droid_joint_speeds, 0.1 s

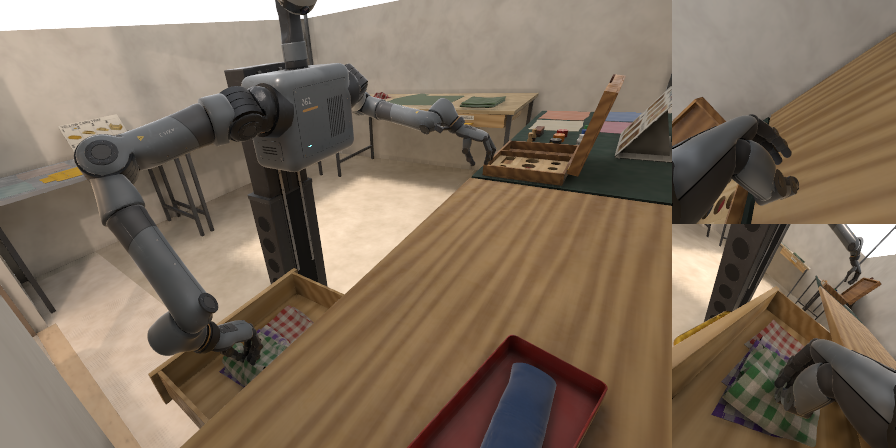R joints -42 81 -8 99 128 -54 -122, 175 -455 746, 1 5 -100, 9 99 5, 0, tips 17 42 122, 24 57 124, 6 55 124, -13 51 121. L joints -47 58 20 132 32 -39 38, 410 472 963, 21 3 -98, -96 -19 -21, 28, tips 17 -25 124, 26 -69 125, 6 -69 125, -15 -69 121. Torso joints 709. Base. Camera 749 -716 1379, -58 66 -47, 78 61 -11

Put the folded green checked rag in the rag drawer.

[-0.09, 0.12, 0.07, -0.03, 0.11, -0.01, -0.05, 1.00, 0.000, 0.000, 0.000, 0.000, 0.000, 0.000, 0.000, 0.000, 0.000, 0.000, 0.000, 0.000, 0.01, 0.00, -0.01, 0.00, -0.01, 0.00, 0.00, 0.71, 0.000, 0.000, 0.000, 0.000, 0.000, 0.000, 0.000, 0.000, 0.000, 0.000, 0.000, 0.000, 0.003, 0.000, 0.000, 0.00]
